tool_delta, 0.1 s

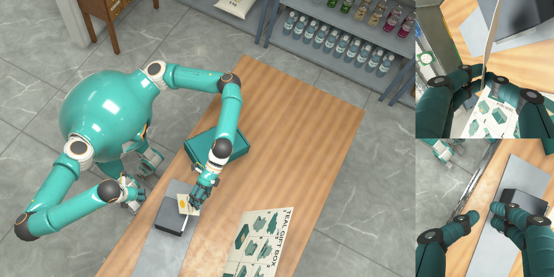R -212 1392 444, 21 95 22, 97 -24 8, 13, tips 0 -16 145, 12 15 147, -12 15 147. L 14 1369 413, -36 66 -66, 59 71 39, 0, tips 0 6 144, 12 -6 146, -12 -6 146. Base. Camera 1572, 4 89 45, 100 -4 0

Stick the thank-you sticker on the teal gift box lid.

R500500500500500500501t500500500i500500500m500500500 L506500492484486487501t500484491i500515493m500514493 B500500500
